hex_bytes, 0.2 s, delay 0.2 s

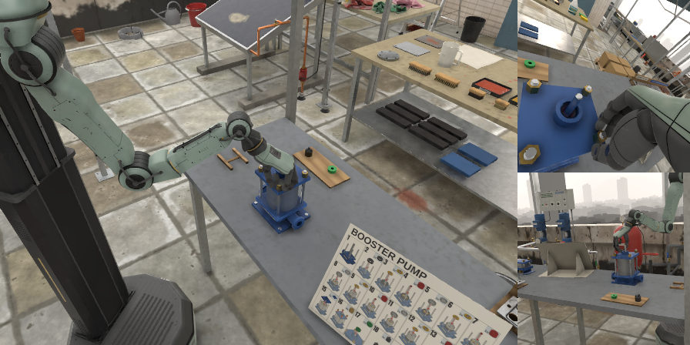R 68 837 918, 0 100 0, 99 0 -15, 22, tips 19 35 148, 31 76 150, 8 76 150, -13 48 79. Base. Camera 1049, 0 65 76, 100 0 0

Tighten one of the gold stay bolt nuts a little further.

8098007FD800800800EF980C8257E97F97CB7EE8007E87E6800800800800800800
